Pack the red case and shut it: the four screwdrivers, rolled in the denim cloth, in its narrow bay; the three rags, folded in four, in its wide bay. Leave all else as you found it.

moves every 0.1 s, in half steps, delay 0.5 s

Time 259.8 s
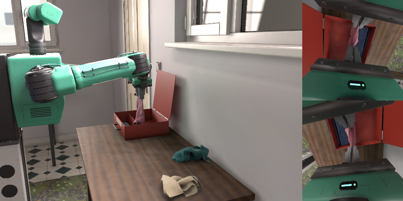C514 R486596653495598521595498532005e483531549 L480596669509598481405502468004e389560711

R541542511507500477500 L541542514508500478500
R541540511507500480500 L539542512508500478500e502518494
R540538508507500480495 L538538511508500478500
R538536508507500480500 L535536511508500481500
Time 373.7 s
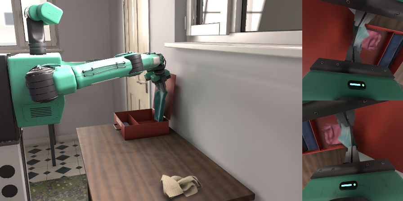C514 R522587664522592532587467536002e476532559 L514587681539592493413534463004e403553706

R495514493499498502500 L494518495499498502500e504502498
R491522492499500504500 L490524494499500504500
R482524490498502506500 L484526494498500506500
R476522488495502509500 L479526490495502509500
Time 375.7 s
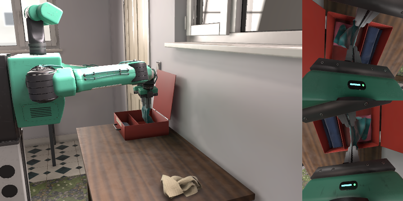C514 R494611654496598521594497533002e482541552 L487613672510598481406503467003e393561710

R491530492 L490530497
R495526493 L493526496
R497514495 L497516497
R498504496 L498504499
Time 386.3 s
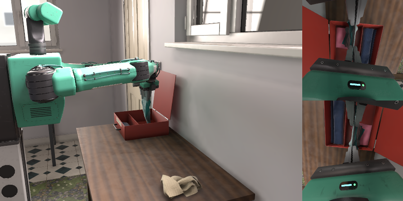C514 R496597655489596526582494557002e483538549 L487598672512596474403505477003e391557711

R484500491498484499500 L474498491502486501500
R482508490498488499500 L474506491502488501500
R485510490500492500500 L478510492500490500500
R491510492 L485512493
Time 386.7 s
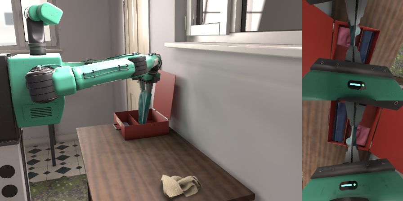C514 R497586656486596524575495566002e481533552 L486588672515596476407505465003e390553712

R495512493500498500500 L493514496
R497516495 L496516499
R498518496 L496518499
R500516494 L497516500
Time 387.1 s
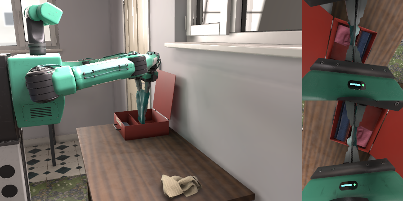C514 R493586655483596522567495574002e481533552 L481587670517596478411505455003e386552714

R500508494 L498510499
hold
R501498496
hold
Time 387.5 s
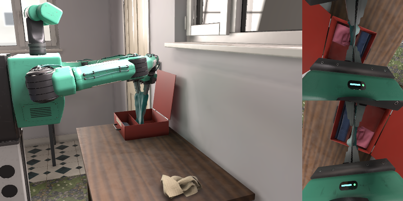C514 R492589654483596522565495575002e482535551 L479591669518596478412505453003e383553714

hold
hold
hold
hold
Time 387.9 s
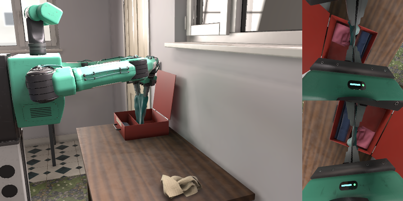C514 R491592654482596521565495575002e482537551 L479593669517596478412505453003e383554714

hold
hold
hold
hold
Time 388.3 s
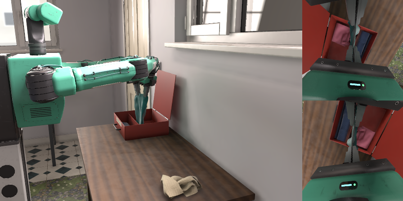C514 R491592654482596521565495575002e482537551 L479593669517596478412505453003e383554714

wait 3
R501506496501500498500 L498508499503500500500
R501516496 L500518500
R504520495501502498500 L502520501501500498500
R505518497503502497500 L503516503503502497500
R510512498502504494500 L510514503505504497500
R518508500504506493500 L519510506507506495500
R530506505505508491500e496500502 L532508511508508491500
R539508507508512488500e497496503 L542508515509510489500
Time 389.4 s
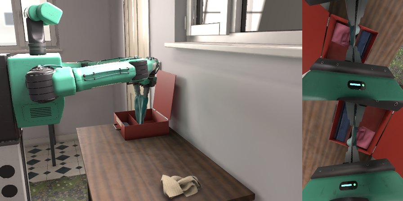C514 R491594654483596522566494575002e483538550 L479596669518596479412506453003e383555714

R540508508509512486500 L545510517510512488500
R539512507509512486500 L545512517510512485500
R539516507509514484500 L544516516510514485500
R537518505509514484500 L541518516510514485500
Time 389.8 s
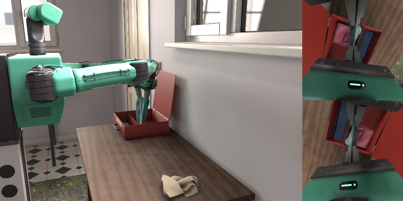C514 R493597655487596524568491573002e483540550 L482599670520596480410509457003e384557714

R535520506510514482500 L541522516510512482500
R533524504508514481500 L540526515511512481500
R533526504508512481500 L537526515510510482500
R531528503508510481500 L534530516510510482500e507510495
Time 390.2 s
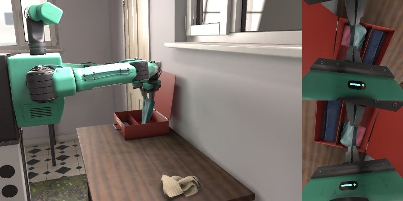C514 R502600657497595531573480566002e483539549 L492602674527595484408520466003e388558712

R529530503507510482500 L531532513510508482500e504514495
R524530502506508484500 L528532513510506482500
R521532500506508484500e494514516 L524532512509506484500
R520532498504506485500e493510515 L518532510507504485500
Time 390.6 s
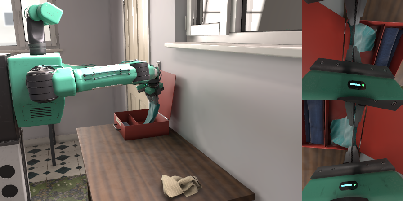C514 R509606660513592537576467556002e484541549 L501607677537592486408533477003e391561711

R517532499504504485500 L515534507508502488500
R513532498503504487500 L514534509506502490500
R511532496502504488500 L512534508506502490500
R511528496502504488500 L508530506505502491500
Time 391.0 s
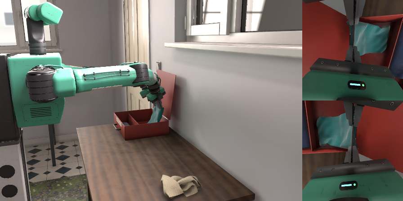C514 R515613662526587541575455549002e483543550 L508615679547587488412546485003e391565710

R507516495 L502518504
L499504504503498497500
hold
hold
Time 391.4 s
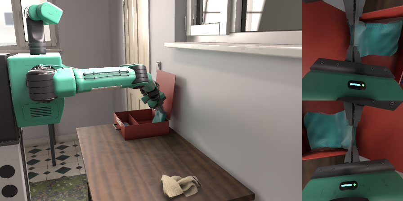C514 R518621663536583543571446544002e482546552 L512622681555583490416554490003e391569709

hold
hold
R491498489497504503500 L487498500500496506500
R479498485496510507500 L475498495498492509500
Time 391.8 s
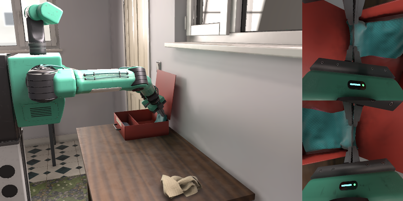C514 R520625663541581543569442543002e481548553 L513627681558581490419558492003e390571708

R475500484498514509500 L471498494498490509500
R472502484497514510500 L470500493498490512500
R472506484497514513500 L470504493497490513500
R472508484497514513500 L471506494495490512500
R469512484497516513500e495504509 L471510491495490512500
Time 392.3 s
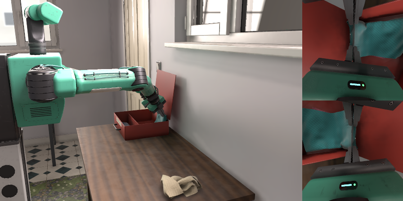C514 R519626663540581542571443542002e481548553 L512627681557581490418557491003e390571708

R469514484497516513500e495508509 L468514491497490513500
R470518485497514513500e495514509 L471518491497492513500
R472522487497510513500 L474520491495496512500
R472524487495506512500 L475522492497498513500
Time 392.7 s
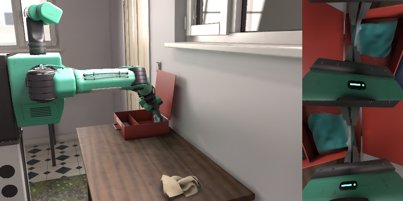C514 R512627661537585537579450536002e481548553 L506628679551585491415550483003e388571709

R475522489497504510500 L477522493497500513500
R478522489497504510500 L480522493498502512500
R481524489497504510500 L480522493499502510500
R482522490498502509500 L484522494499502507500
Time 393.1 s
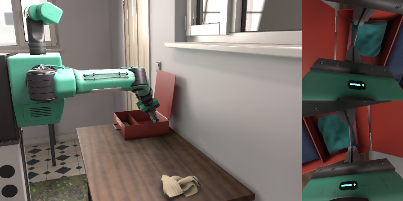C514 R506631659532589532587459527002e481549554 L500631677544589491412541476003e387571710

R486518491498500506500 L487520497499500507500
R491516492499500504500 L491516498
R492514494499500504500 L493514499500500503500e507500498
R497512495 L494512500
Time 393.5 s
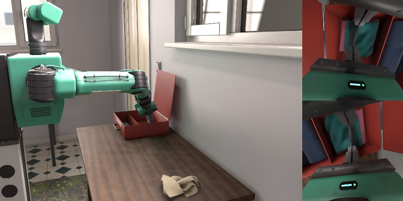C514 R501636657525592529591468525002e480552554 L495637675536593488409532475003e387572709

R498508496 L497508500
R498504496 L497504500502498501500
hold
R498498496
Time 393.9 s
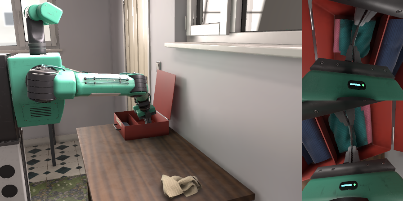C514 R498641656520594527593473524002e480556554 L492641674531594486407527476003e387574709

hold
R500494497 L502494501
R508480499500500497500e497486510 L507480504501498496500
R519464503501498493500 L516464506504498493500
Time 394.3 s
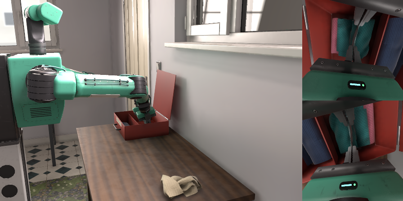C514 R497644656519594527593474525002e480558554 L491644674530594486407526476003e387574709

R525458505502496488500 L522458508505496491500
R527460505502496488500 L526458509503496490500
R532462506503496487500 L531462510503496487500
R535468508504496485500 L532468511504496485500
R542470509506496484500 L538470514506494484500
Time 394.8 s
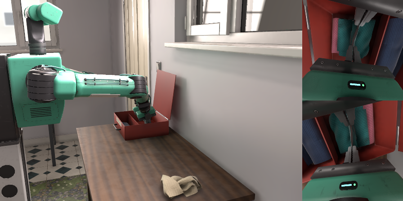C514 R498642656520594527593473524002e480556554 L492642674531594486407527475003e387573709

R546472510506496481500 L542472515507494482500
R548478512506496481500 L545478515508494481500
R545484512504498483500e489502517 L542484515508496481500
R539498509504498483500e487508518 L537498513506498484500
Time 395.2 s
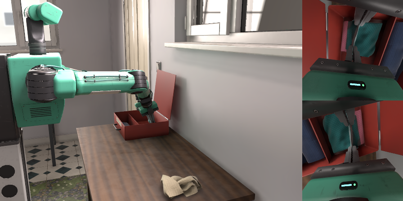C514 R504634658527592530590465527002e480552554 L498634676539592489410535474003e388571709

R530512507504500485500e487520515 L528512510505498488500
R516516500e491524511 L516516506504498493500
R501512496500500500500e494514508 L500514500501500498500
R479506488496502507500 L478506492499502507500
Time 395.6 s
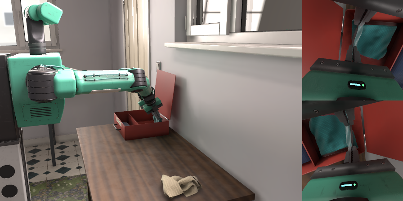C514 R513629661537586535584453528002e480550555 L507629679550586494416547472003e390572708

R457502482494504513500 L459502486496502515500
R454502480494504516500 L455502485496502517500
R459506481494502519500 L461506488496504517500
R463514485494504519500 L468514489496504517500e506492500
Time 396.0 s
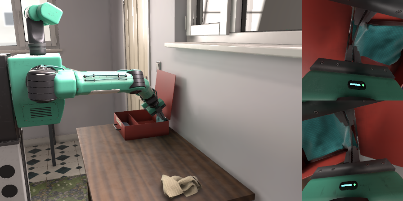C514 R520632663544582537579445527002e478552557 L513632681557582497421555473003e392574707

R468520486494504516500 L471518491496504517500
R472520487496504515500 L475518492497502516500
R476518488497504513500 L478520492497502513500
R482518490497502510500 L482518493498502512500
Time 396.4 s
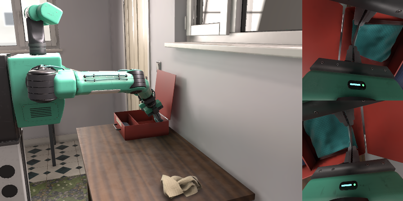C514 R513633661537586534584453527002e479552556 L506633679550587494416547473003e390573708

R486518491497502510500 L485518496499502510500
R488518492496502507500 L488518495498502509500
R491516492498500506500 L490516497498500506500
R492516494499500504500 L494516498499500504500
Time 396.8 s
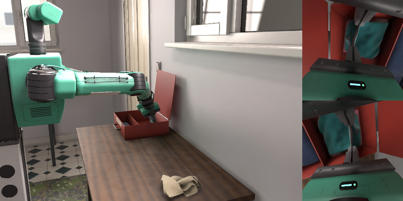C514 R505638659527592530590466526002e479555555 L500638677538592489410535474003e390572708

R495514493499502504500 L497514497
R498508496 L498508499502500501500
L499500502502500501500
hold
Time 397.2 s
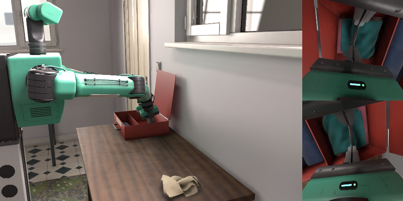C514 R502642657520594527593473525002e479558555 L497642675531594486407527475003e391574707

hold
R497496495500500500510 L497498497502500501510
R495496493500500500512 L497498497500500503511
R494496495499500502500e496496505 L495496496
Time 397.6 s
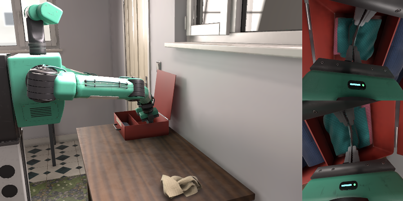C514 R501645657517595526594476524002e478561556 L496646675529595486406525475003e391575707

R493496496499500502513 L492494494500500503513
R488496495499498504500 L487494494499498504500
R485496493498498509515 L485496493498498509515
R485494493498498512500 L485496493497498510500
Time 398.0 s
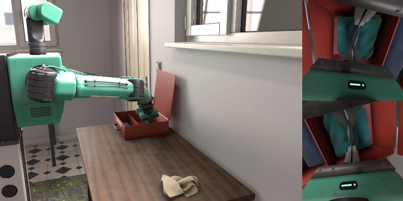C514 R501645657517595526594476524010e478561556 L495646675528595486406524476014e391575707

R487492494497498513500 L488492492497498510500
R493482496497498510500 L491480495498498512500
R495468496498496509500 L495466496498496512500
R498456496498496509500 L498456496497496510500
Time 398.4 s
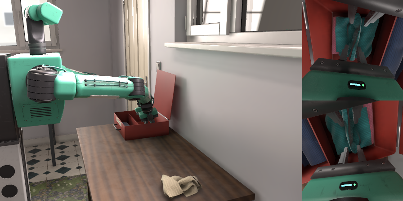C514 R500645656516595525594477525027e478560556 L494645675526595485406522475027e391575707

R501448493497498510500 L498452496497494510503
R503444481497498510500e511476491 L500454500498484512500e518476497
R504444467498496509500e519470474 L500458503500478513500
R507440454499496507500e527468462 L503460505500476513500
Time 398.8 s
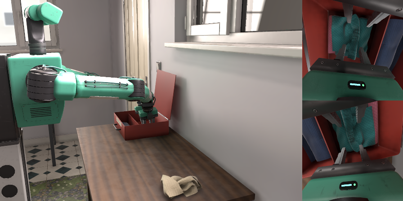C514 R497643656507597523595487527042e478561555 L491643674518597483405513473042e392574707

R509444450499496507500 L503466505501478511500
R504466467 L502480501500488506500
hold
R497498500 L497498500
